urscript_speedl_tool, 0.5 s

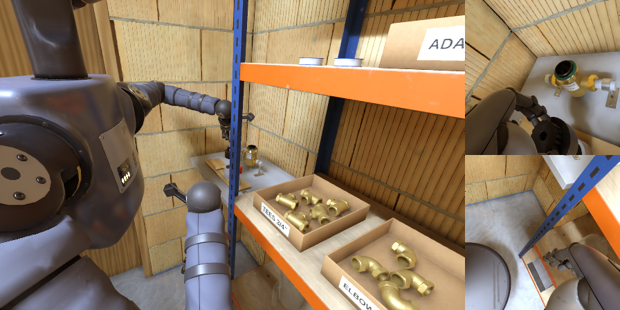R -71 472 404, -28 92 -26, 44 36 82, 96, tips 15 -12 123, 21 106 124, 4 106 125, -13 107 122, -28 104 102. L 11 365 924, 0 100 0, -20 0 -98, 36, tips 15 -19 124, 24 -70 125, 6 -71 125, -10 -40 60, -21 -40 54. Base. Camera 1374, 1 40 92, 100 -3 0

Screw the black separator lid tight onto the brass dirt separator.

speedl(in_tool([0.000, 0.000, 0.000, 0.00, 0.00, 0.00]), a=5) # right
rq_move(0) # right
set_thumb([0.000, 0.000, 0.000]) # right
set_index([0.000, 0.000, 0.000]) # right
set_middle([0.000, 0.000, 0.000]) # right
set_ring([0.000, 0.000, 0.000]) # right
set_little([0.000, 0.000, 0.000]) # right
speedl(in_tool([0.107, -0.163, -0.103, 0.01, 0.00, -0.45]), a=5) # left
rq_move(198) # left
set_thumb([0.000, -0.003, -0.001]) # left
set_index([0.000, 0.000, 0.000]) # left
set_middle([0.000, 0.000, 0.000]) # left
set_ring([0.000, -0.003, -0.007]) # left
set_little([-0.001, -0.001, -0.005]) # left
set_base([0.000, 0.000, 0.000])
